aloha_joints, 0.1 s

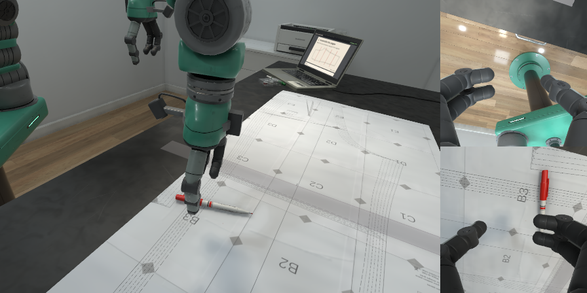R joints 26 13 -4 14 6 28 -89, 640 -445 95, -1 0 -100, 39 92 -1, 56, tips 0 -43 143, 12 30 132, -12 30 132. L joints -21 7 -2 18 4 29 86, 533 -2 189, 0 0 -100, -44 -90 0, 56, tips 0 43 143, 12 -30 132, -12 -30 132. Camera 585 -760 356, 20 84 -50, 98 -18 9
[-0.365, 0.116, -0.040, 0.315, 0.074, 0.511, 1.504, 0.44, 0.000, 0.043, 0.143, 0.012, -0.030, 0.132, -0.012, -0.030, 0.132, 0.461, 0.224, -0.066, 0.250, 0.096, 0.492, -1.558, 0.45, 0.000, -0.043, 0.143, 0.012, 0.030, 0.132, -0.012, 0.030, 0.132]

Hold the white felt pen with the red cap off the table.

[-0.365, 0.116, -0.040, 0.315, 0.075, 0.511, 1.504, 0.32, 0.000, 0.032, 0.130, 0.012, -0.023, 0.131, -0.012, -0.023, 0.131, 0.432, 0.244, -0.076, 0.243, 0.114, 0.477, -1.529, 0.32, 0.000, -0.033, 0.132, 0.012, 0.022, 0.131, -0.012, 0.022, 0.131]
